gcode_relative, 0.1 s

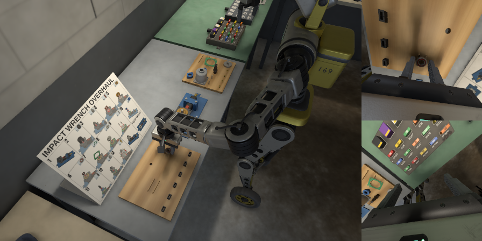R 329 -431 189, 0 0 -100, -50 -87 0, 110. L 400 464 35, 0 0 -100, 100 0 0, 34. Base. Camera 131 927 911, 25 -56 -79, -91 -41 0

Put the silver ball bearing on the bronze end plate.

T2 G91 G1 X0.0 Y0.0 Z0.0 A0.0 B0.0 C0.0 S17.3
